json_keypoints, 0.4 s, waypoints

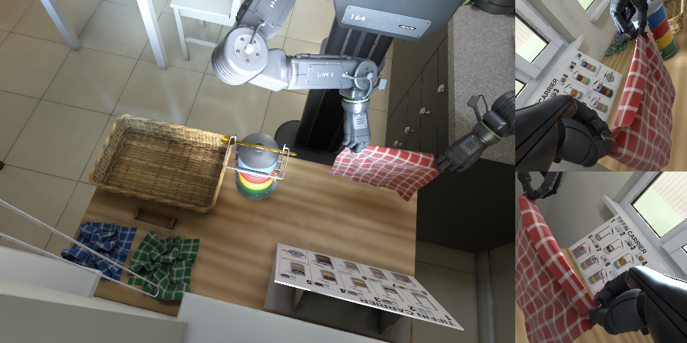R 335 14 269, 0 0 -100, 91 42 0, 0, tips 16 40 102, 20 50 106, 5 43 104, -8 36 47, -18 35 43. L 335 248 270, 0 0 -100, -76 64 0, 0, tips 13 -36 103, 20 -47 105, 5 -46 105, -8 -36 47, -18 -35 43. Base. Camera 842 -171 1069, -42 -5 -91, -22 97 4
{"right": {"points": [335.1, 14.0, 389.2, 326.1, 9.8, 269.2, 344.2, 18.3, 269.2], "thumb": [16.0, 39.6, 102.5], "index": [20.2, 49.9, 106.1], "middle": [5.1, 43.3, 103.8], "ring": [-8.4, 35.7, 46.8], "little": [-18.2, 34.7, 42.7]}, "left": {"points": [335.5, 248.2, 390.2, 327.5, 254.6, 270.3, 342.8, 241.7, 270.2], "thumb": [13.4, -36.1, 102.9], "index": [19.5, -47.1, 105.0], "middle": [4.6, -45.5, 104.6], "ring": [-8.5, -36.1, 47.3], "little": [-18.1, -34.8, 43.2]}, "base": [0.0, 0.0, 0.000]}

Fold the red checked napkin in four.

{"right": {"points": [356.0, 13.8, 370.3, 346.9, 9.7, 250.3, 365.0, 18.2, 250.3], "thumb": [14.0, 44.6, 100.5], "index": [18.4, 41.3, 103.0], "middle": [5.1, 42.3, 103.3], "ring": [-7.9, 34.4, 48.1], "little": [-17.6, 34.0, 43.6]}, "left": {"points": [355.9, 248.6, 371.0, 348.0, 255.2, 251.1, 363.3, 242.4, 251.0], "thumb": [13.5, -42.2, 100.0], "index": [18.7, -42.4, 103.3], "middle": [4.5, -41.2, 102.6], "ring": [-8.8, -36.0, 46.9], "little": [-17.7, -34.8, 43.3]}, "base": [-0.1, 0.6, 0.000]}
